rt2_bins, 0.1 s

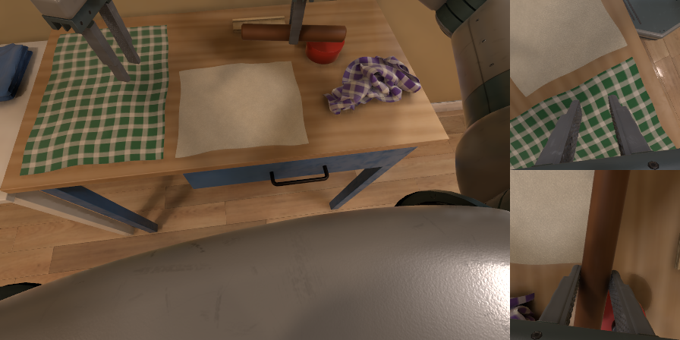R 680 -249 949, 0 0 -100, 97 -24 0, 39. L 544 152 1039, 0 0 -100, -90 43 0, 39. Base. Head -13 66. Camera 116 -14 1389, 39 -9 -92, -22 -98 0

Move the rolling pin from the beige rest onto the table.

0 128 128 128 128 128 128 196 128 128 128 128 128 128 178 114 125 122 128 128
